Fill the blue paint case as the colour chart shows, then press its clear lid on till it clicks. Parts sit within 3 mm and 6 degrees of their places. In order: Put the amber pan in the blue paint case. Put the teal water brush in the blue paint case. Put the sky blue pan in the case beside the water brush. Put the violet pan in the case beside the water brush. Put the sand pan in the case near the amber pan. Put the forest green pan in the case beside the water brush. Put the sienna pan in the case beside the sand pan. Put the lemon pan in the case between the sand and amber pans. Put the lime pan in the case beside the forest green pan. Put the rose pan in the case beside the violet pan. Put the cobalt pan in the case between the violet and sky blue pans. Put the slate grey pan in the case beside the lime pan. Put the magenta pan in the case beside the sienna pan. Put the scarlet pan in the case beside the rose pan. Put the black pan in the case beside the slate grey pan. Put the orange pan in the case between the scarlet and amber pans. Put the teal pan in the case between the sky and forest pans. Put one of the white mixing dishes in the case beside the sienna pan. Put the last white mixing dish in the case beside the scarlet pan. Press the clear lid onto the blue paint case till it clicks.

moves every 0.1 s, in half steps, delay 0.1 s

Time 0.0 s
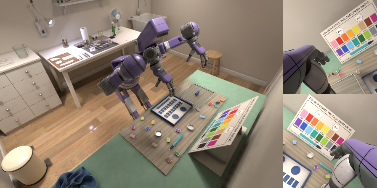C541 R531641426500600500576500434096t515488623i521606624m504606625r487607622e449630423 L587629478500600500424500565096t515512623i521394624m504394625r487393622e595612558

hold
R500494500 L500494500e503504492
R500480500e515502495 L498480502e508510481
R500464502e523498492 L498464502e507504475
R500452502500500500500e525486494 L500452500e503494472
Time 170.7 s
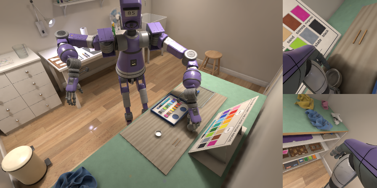C541 R390666437500600500485500401096t515488623i521606624m504606625r487607622e355599525 L576706406500600500475500597034t515487624i515420625m506456574r490459566e582631499

Lt500496500i500503500
Lt500490500i500508500
Lt500497500i500503500
Lt500494499i500505499m500500499r500500499
L500498500t500493499i500506499m500500497r500500497
L500486500
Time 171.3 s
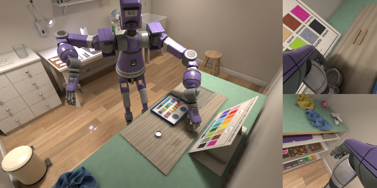C541 R390666437500600500485500401096t515488623i521606624m504606625r487607622e355599525 L576706406500600500475500597027t515482624i515424625m506456574r490459566e582631499

L500472502500502500500i501506499m500500497r500500497
L493460509500508500500t500493499i501507499m500500497r500500497e517472510
L482454518500516500500m500500497
L471462533500524500500m500500497r500500497
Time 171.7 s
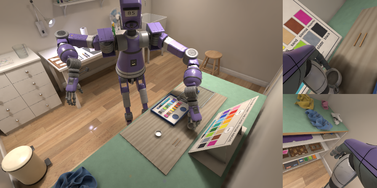C541 R390666437500600500485500401096t515488623i521606624m504606625r487607622e355599525 L576701407500600500478500597025t515480624i515425625m506456570r490459562e584628501

L457474548502530500500
L446486561502534500500t501493499m500500497r500499497
L439496568500536500500
L444508563500534502500
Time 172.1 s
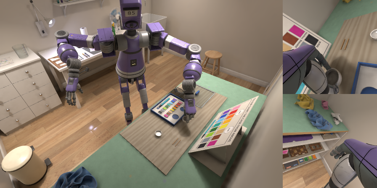C541 R390666437500600500485500401096t515488623i521606624m504606625r487607622e355599525 L567695416501600500499500600025t515480624i515425625m506456567r490459559e590624508

L450514555502532502500e516496526
L464524541502528500500e507498513
L477530526500522500500
L489530513
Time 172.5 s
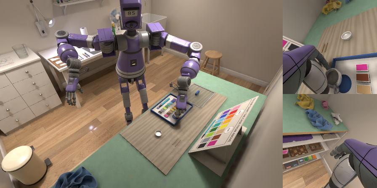C541 R390666438500600500485500401096t515488623i521606624m504606625r487607622e355599525 L556697428501600499522500598025t515480624i515425625m506456565r490458558e594624514

L498526504
hold
L500504500500502500500
hold
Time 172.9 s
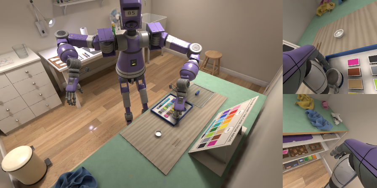C541 R390666437500600500485500401096t515488623i521606624m504606625r487607622e355599525 L555703430501600499526500596025t515480624i515425625m506456565r490458558e593626515

hold
L500504500
L500510500500498500500
L500510500
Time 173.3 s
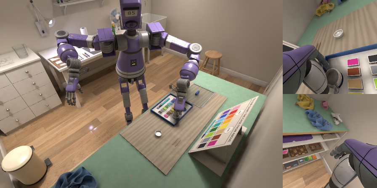C541 R390666437500600500485500401096t515488623i521606624m504606625r487607622e355599525 L555703430501600499527501596025t515480624i515425625m506456565r490458558e593626515

L500508500
hold
hold
hold
